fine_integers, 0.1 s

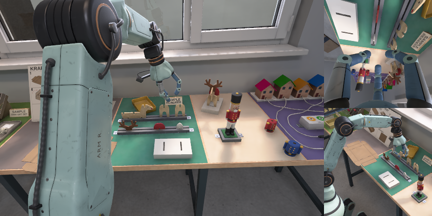R 506 -224 190, 3 -29 -96, 89 -42 15, 39, tips 0 -28 147, 24 14 146, -24 14 146. Base. Camera -144 -137 537, 84 -6 -53, -11 -99 -5
50618,-22353,19030,24417,15146,-1854,3931,0,-2755,14656,2427,1403,14630,-2363,1382,14628,0,0,0

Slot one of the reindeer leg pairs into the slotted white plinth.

52668,-19127,18535,22955,17599,-2810,3964,0,-2777,14663,2459,1413,14639,-2389,1406,14638,11,-1,0
